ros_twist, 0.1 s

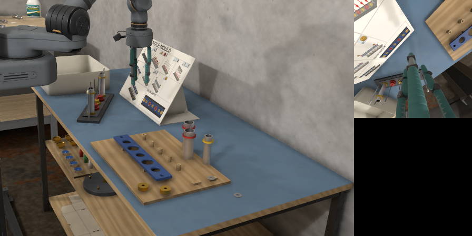R 526 123 177, 1 0 -100, -4 -100 0, 49. Base. Camera -215 -1425 693, 48 80 -37, 87 -50 5

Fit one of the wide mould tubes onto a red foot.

twist: {linear: {x: 0.028, y: -0.233, z: -0.015}, angular: {x: 0.00, y: 0.00, z: 0.00}}
gripper: {position: 0.049}
cmd_vel: {linear: {x: 0.000, y: 0.000}, angular: {z: 0.00}}
